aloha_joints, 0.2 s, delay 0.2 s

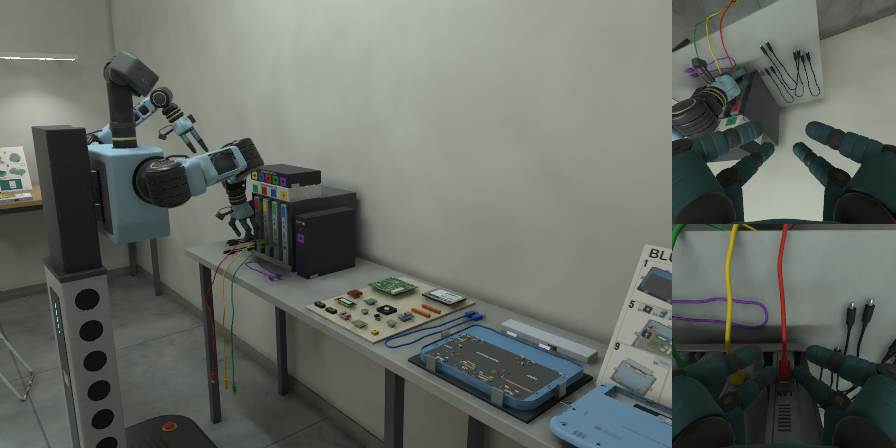R joints 100 -15 -115 66 98 -66 -10, 478 135 843, 22 0 -98, 0 100 0, 37, tips 19 -27 111, 19 26 111, -19 17 131, -19 -17 131. L joints 132 89 -91 121 105 -94 -74, 413 336 1136, 49 -18 -85, 34 94 0, 37, tips 19 26 111, 19 -26 111, -19 -19 131, -19 18 131. Torso joints 634. Base. Camera -383 -1441 1324, 60 76 -24, 78 -62 -1
[2.306, 1.553, -1.587, 2.107, 1.826, -1.632, -1.293, 0.33, 0.019, 0.026, 0.111, 0.019, -0.026, 0.111, -0.019, -0.019, 0.131, -0.019, 0.018, 0.131, 1.750, -0.270, -2.014, 1.144, 1.716, -1.158, -0.177, 0.33, 0.019, -0.027, 0.111, 0.019, 0.026, 0.111, -0.019, 0.017, 0.131, -0.019, -0.017, 0.131, 0.634, 0.000, 0.000, 0.000]

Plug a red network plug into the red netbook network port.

[2.306, 1.553, -1.587, 2.107, 1.826, -1.632, -1.293, 0.33, 0.019, 0.027, 0.112, 0.019, -0.026, 0.111, -0.019, -0.018, 0.131, -0.019, 0.018, 0.131, 1.757, -0.265, -2.015, 1.177, 1.710, -1.153, -0.149, 0.33, 0.019, -0.026, 0.111, 0.019, 0.027, 0.111, -0.019, 0.017, 0.131, -0.019, -0.017, 0.131, 0.634, 0.000, 0.000, 0.000]
